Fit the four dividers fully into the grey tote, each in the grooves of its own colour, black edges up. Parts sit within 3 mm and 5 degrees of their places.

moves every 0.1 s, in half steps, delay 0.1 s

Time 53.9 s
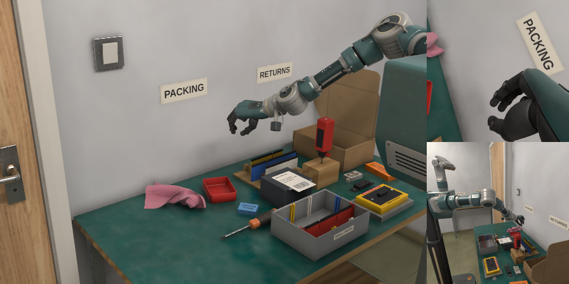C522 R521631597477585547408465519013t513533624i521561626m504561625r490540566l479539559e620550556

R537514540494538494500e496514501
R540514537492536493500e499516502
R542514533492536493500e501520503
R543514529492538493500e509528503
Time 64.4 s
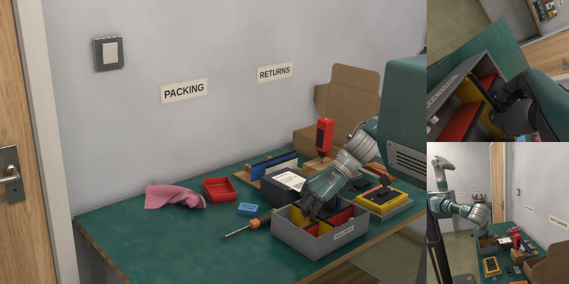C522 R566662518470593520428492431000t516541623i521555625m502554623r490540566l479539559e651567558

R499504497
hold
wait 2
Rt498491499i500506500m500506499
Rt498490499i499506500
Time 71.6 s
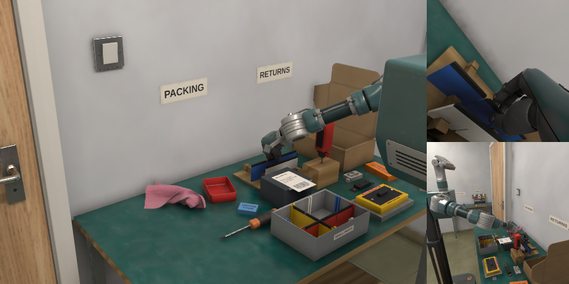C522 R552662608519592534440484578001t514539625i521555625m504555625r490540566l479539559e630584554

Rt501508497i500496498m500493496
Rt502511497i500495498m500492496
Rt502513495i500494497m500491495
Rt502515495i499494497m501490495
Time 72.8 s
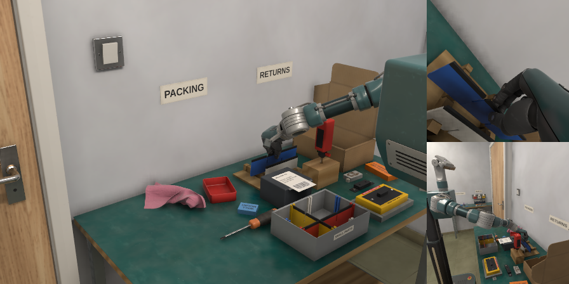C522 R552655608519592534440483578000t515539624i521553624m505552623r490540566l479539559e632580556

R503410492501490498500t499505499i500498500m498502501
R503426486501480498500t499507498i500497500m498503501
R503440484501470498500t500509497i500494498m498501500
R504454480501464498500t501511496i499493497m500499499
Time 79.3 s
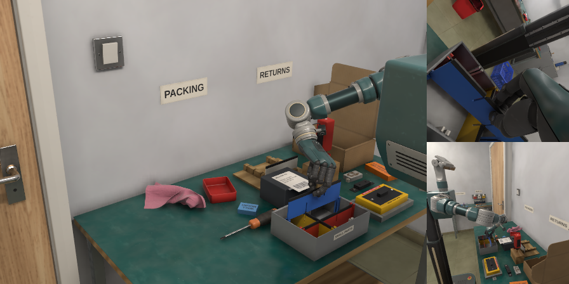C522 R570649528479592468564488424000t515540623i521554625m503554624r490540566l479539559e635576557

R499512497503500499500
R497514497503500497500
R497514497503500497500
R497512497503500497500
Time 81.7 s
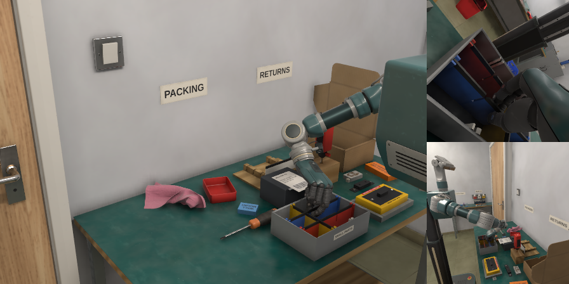C522 R569664527482594470564488424002t515538626i522555625m505554625r490540566l479539559e630584554

Rt499497499i500503500m499504500
Rt499499500m500502500
hold
hold
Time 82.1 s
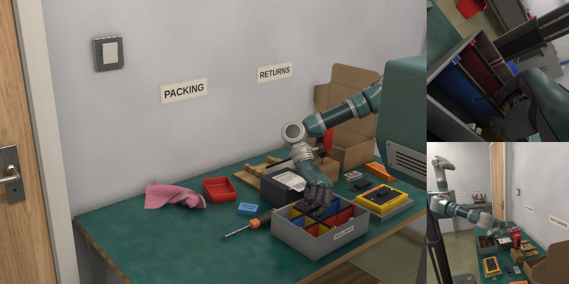C522 R569664527482594470564488424013t514533624i520561625m503561625r490540566l479539559e630584554

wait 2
R501484498
R501464498
R498438499502502501500
R498420499500504500500i501500500e517458512
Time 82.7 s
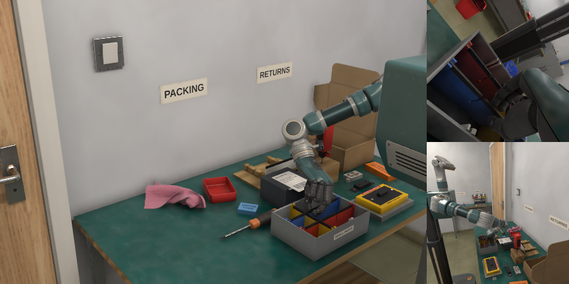C522 R569661527482594470563488424013t514533624i520561625m504561625r490540566l479539559e631582555

R499418502500512500500e528458511
R501430504500520500500e533466509
R500446506500528500500e542474506
R499454508500534500500e543478504
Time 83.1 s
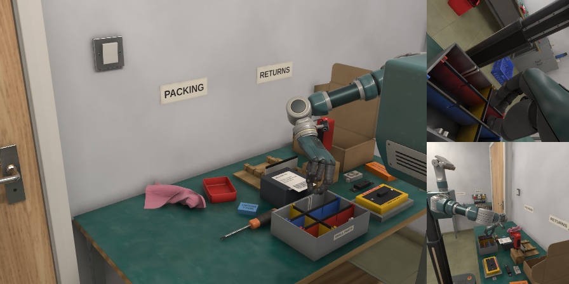C522 R569645528479594472557489419013t514533624i521561625m504561625r490540566l479539559e637574557

R499460510500538500500e548484501
R499462510499538502500e549486499
R498462512499538502500e551482498
R497464514499538502500
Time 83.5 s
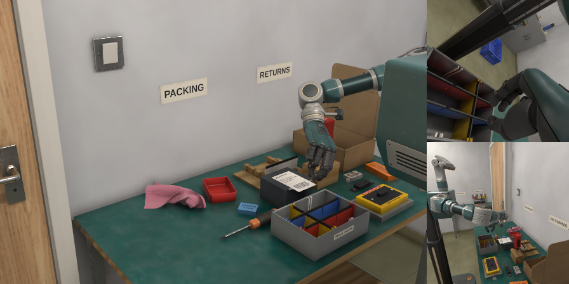C522 R569636531472594479534489407013t514533624i521561625m504561625r490540566l479539559e646570558

R497466516500538500500
R496470520500538500500
R496476524499538502500
R495484528499538502500
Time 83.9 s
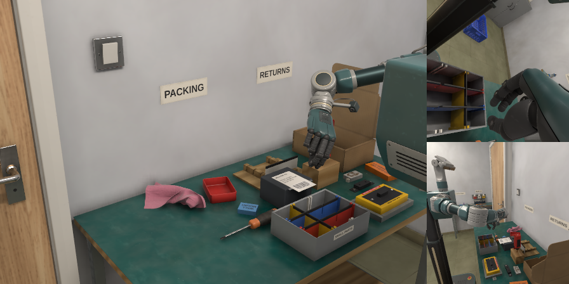C522 R568629535467593487507489401013t514533624i521561625m504561625r490540566l479539559e656567557

R496492532502536501500e530494493
R492496535502536501500e530490493
R492498535501538503500e528494492
R495498534499538502500e530496491
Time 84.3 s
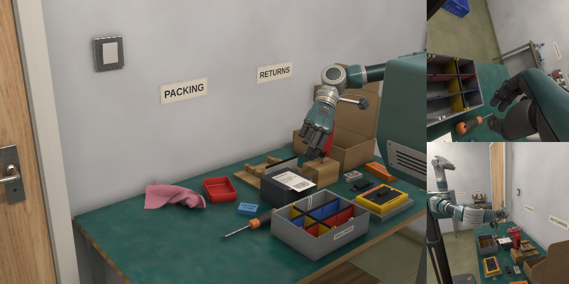C522 R567627543464593497480489403013t514533624i521561625m504561625r490540566l479539559e663565556

R495498534500538500500
R493498534500538500500
R491498533501538503500
R492496535501538503500
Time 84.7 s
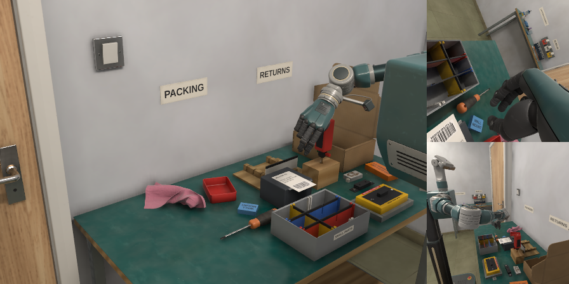C522 R566627551464593506454488412013t514533624i521561625m504561625r490540566l479539559e668564554

R492496535502538501500
R492498535502538501500e509488497
R493498534500536500500e507484498
R493498534499536502500e507484498
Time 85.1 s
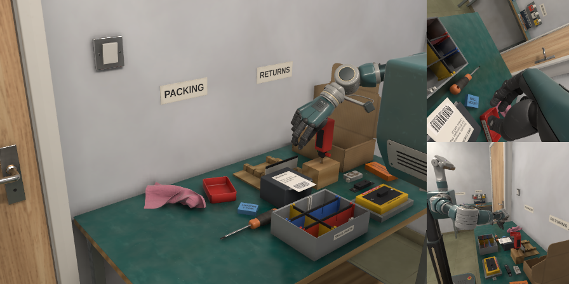C522 R564626560466592517432488428013t514533624i521561625m504561625r490540566l479539559e671563553

R492498535501536503500
R492500535502538501500
R492500535503538499500
R490500535500538500500
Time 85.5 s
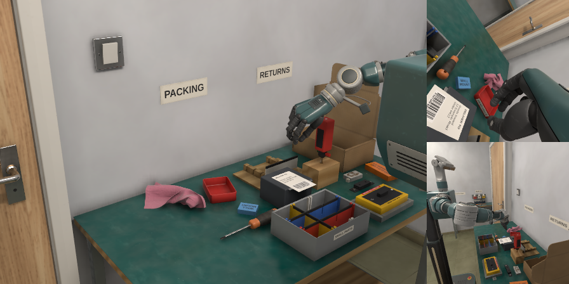C522 R563626568470592525415487448013t514533624i521561625m504561625r490540566l479539559e671559553

R492500535500538500500
R492500535502538501500
R492498535502538501500e477472505
R491500533500538500500e488504504
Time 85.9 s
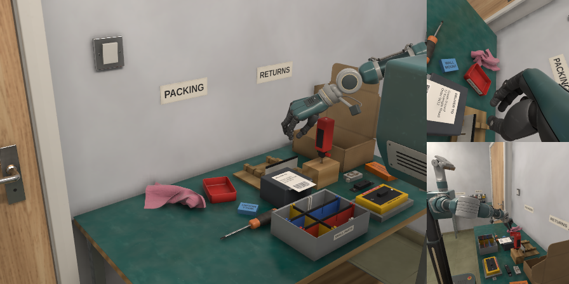C522 R562626576477592531406487470013t514533624i521561625m504561625r490540566l479539559e667550554

R490502535499538502500e494526504
R490500537501540503500
R490498537502540501500
R492500537502538501500
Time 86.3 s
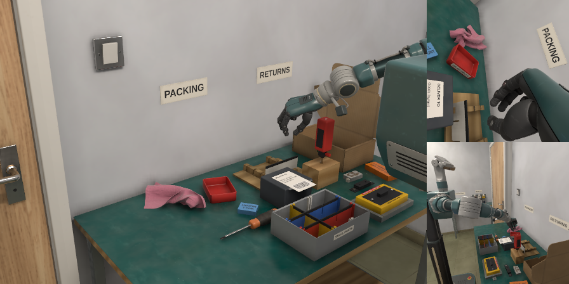C522 R560627584485592536401486496013t514533624i521561625m504561625r490540566l479539559e665554555

R491506533501538503500
R492514529501538503500
R492522525502538501500
R493528521500538500500
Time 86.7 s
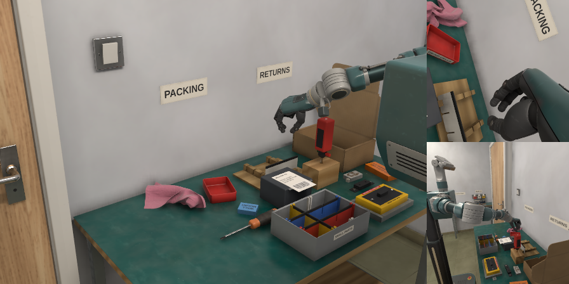C522 R559628593496592539405485527013t514533624i521561625m504561625r490540566l479539559e661561556

R494532517500538500500
R495534515502538501500
R494536513502538501500e459528503
R494538511502538501500e455526502
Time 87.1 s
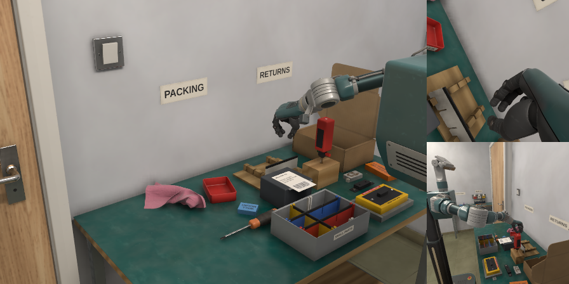C522 R558634597506592538414485549013t514533624i521561625m504561625r490540566l479539559e654569557

R496538511502536501500
R496540511502534501500
R497542509500528500500
R496544505500520500500
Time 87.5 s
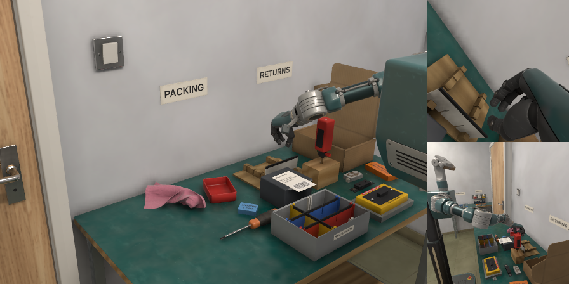C522 R558643600516592536433484572013t514533624i521561625m504561625r490540566l479539559e645575557

R499536502500510500500
R501526498
R501512496
R499504496
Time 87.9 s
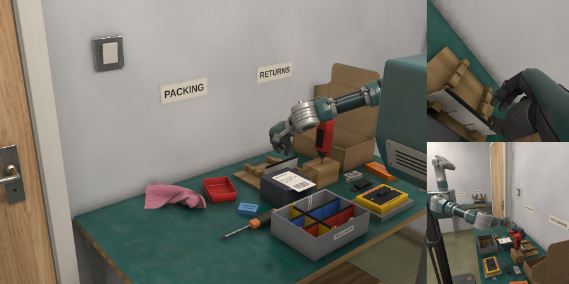C522 R557650601519592534440484578013t514533624i521561625m504561625r490540566l479539559e640580556

R497498497502500501500
hold
hold
R501504498
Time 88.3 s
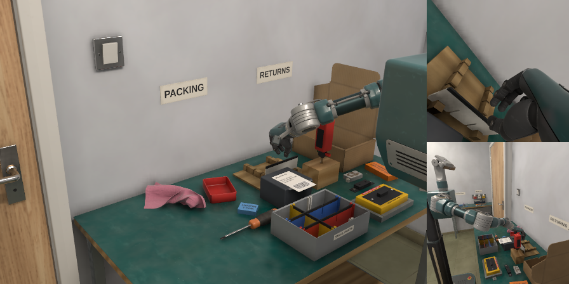C522 R557652601519592534440483578013t514533624i521561625m504561625r490540566l479539559e640580556

R501512498
R501522496e492504499
R499528496e488510498
R499528497
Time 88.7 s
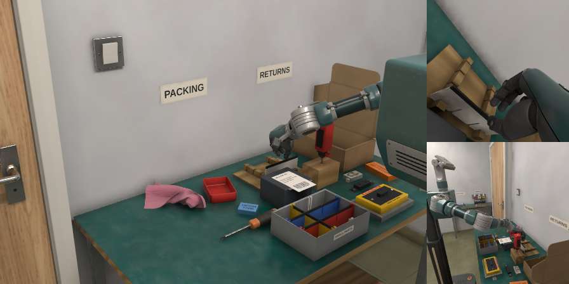C522 R557654601519592534440483578013t514533624i521561625m504561625r490540566l479539559e640581556

R499530497
R501524498
R501518498
hold
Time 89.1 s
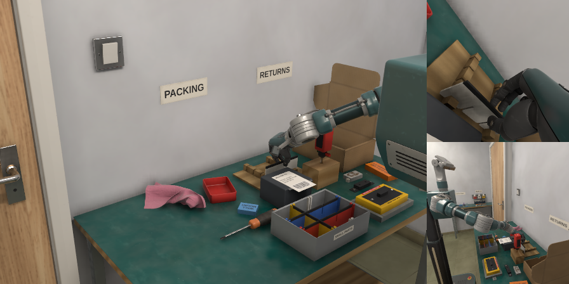C522 R557661601519592534440483578013t514533624i521561625m504561625r490540566l479539559e638584555

hold
hold
Rt501508500i500494500m501492499
hold
Ri500494500m500493499
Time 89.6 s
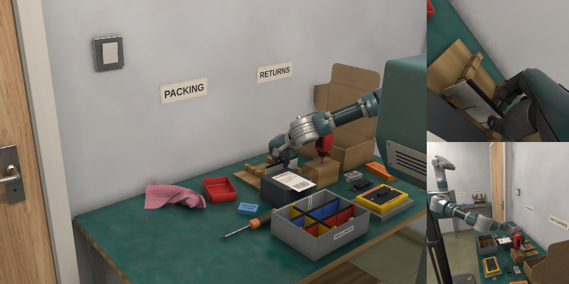C522 R557662601519592534440483578011t514534624i521560625m504560625r490540566l479539559e638585554

Rt500504499i499495499m500496499
Rt501506498m500494498
Rt501508497m500492497
Rt502511496i500496499m500491496
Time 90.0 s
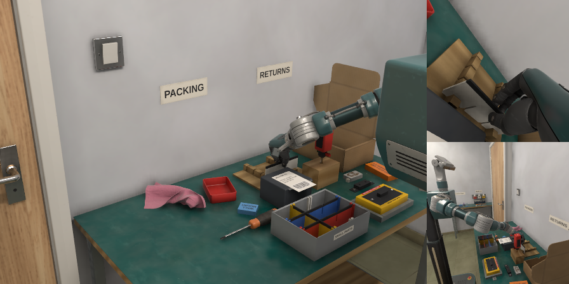C522 R557662601519592534440483578000t514539625i521554625m504554625r490540566l479539559e638585555

Rt502513495i500495498m501490495
Rt503515494i500494497m502491494
Rt503517493i500494497
hold
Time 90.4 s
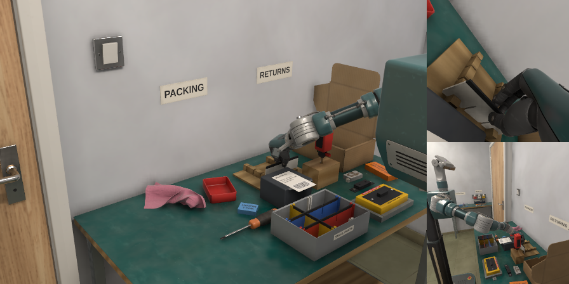C522 R557662601519592534440483578000t515539624i521552624m504552624r490540566l479539559e638585555

hold
R499484497t499503500i499499500m498499500
R499464497t500504500
R499436497t500506500i498498500m498498500
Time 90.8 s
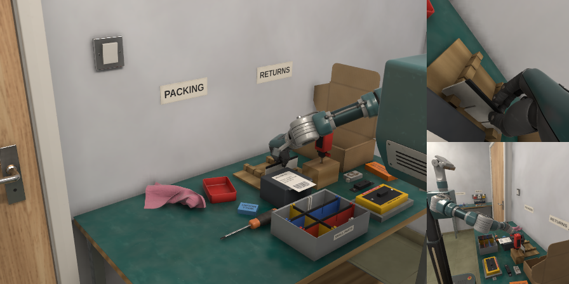C522 R557661601519592534440484578000t515539624i521553624m505553624r490540566l479539559e638585555

R499414496t501509498i499496499m499496498e517454512
R497404491500496500500t502511496i499494498m500494497e517450512
R491408482501492498500t502513494i501492497m501494496e516452510
R484424467499482497500e515458507
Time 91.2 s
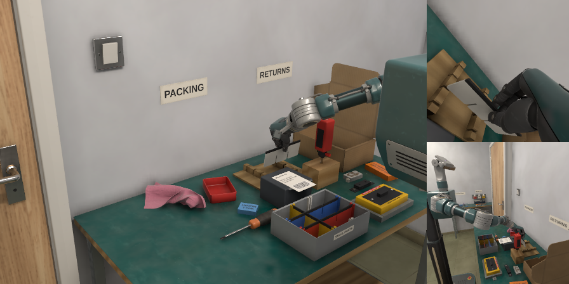C522 R557647601519592534440483578000t514539625i520554625m503553624r490540566l479539559e642576557

R475438454499472497500
R472448444499466497500t499503499i500498498m501500500
R470452439501464498500t499504499m501501501
R473454436501464498500t500507498i499498498m502500501
